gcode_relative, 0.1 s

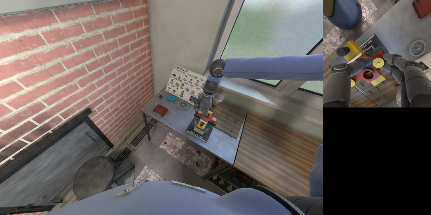R 647 -268 1010, 1 0 -100, 97 25 1, 31, tips 0 -27 176, 15 27 178, -15 27 178. Base. Head 2 50. Camera 134 -5 1673, 64 3 -77, 4 -100 0

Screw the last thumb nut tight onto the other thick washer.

G91 G1 X-1.0 Y-0.1 Z8.0 A0.0 B0.0 C0.0 S31.9
